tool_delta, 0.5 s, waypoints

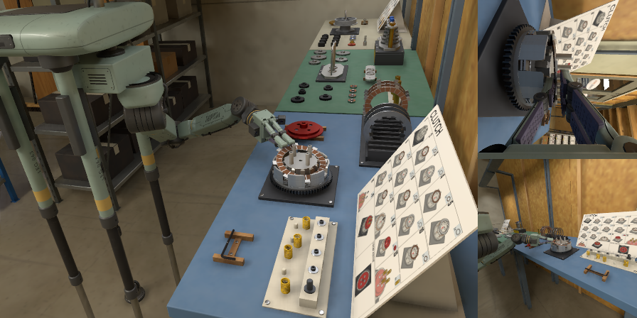R 93 512 983, 46 14 -87, 6 -99 -13, 8. Base. Camera 605, -4 49 87, 100 8 0

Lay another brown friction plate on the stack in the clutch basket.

R500501479500500500501 B500500500
